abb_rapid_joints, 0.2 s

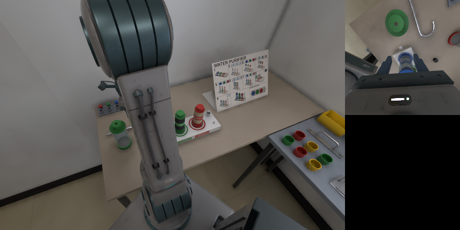R joints 29 9 2 124 -1 48 115, 396 -173 1086, -1 0 -100, 63 -78 -1, 60. Torso joints 600. Base. Head -52 49. Camera -28 88 1609, 40 -52 -75, -79 -61 0
MoveAbsJ [28.8,9.2,1.9,123.7,-1.0,47.7,114.7], vmax, fine, tool0;
g_MoveTo 60.3;
Set_torso [600.4];
Set_base [0.0,0.0,0.0];
Set_head [-52.1,49.0];

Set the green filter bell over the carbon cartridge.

MoveAbsJ [28.4,10.2,3.5,123.3,-0.9,47.0,106.6], vmax, fine, tool0;
Set_head [-52.0,49.0];
